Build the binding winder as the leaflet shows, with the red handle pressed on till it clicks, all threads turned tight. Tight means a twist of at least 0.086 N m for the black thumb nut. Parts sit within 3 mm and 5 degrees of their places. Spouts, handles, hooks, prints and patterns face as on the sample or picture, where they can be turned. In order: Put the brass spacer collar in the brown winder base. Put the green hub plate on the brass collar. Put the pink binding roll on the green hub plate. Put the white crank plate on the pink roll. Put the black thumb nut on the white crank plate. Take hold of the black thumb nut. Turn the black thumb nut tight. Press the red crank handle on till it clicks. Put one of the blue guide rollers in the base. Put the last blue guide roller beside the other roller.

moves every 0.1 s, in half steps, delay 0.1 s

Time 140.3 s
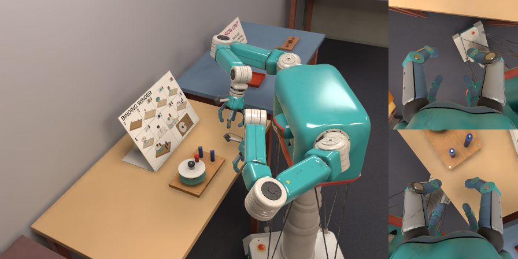C539 R522764583480597485530521593061t500463623i537500623m500537623r463500624e517717661 L530756508492600503464494593069t500541623i541500623m500459623r459500623e534717436

hold
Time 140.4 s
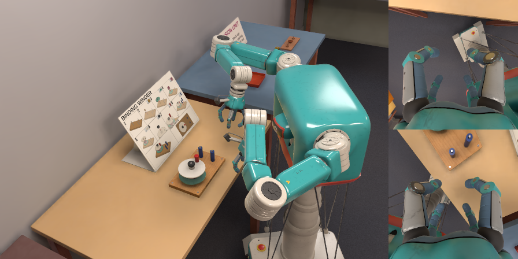C539 R522764583480597485530521593061t500463623i537500623m500537623r463500624e517717661 L530756508492600503464494593069t500541623i541500623m500459623r459500623e534717436

done
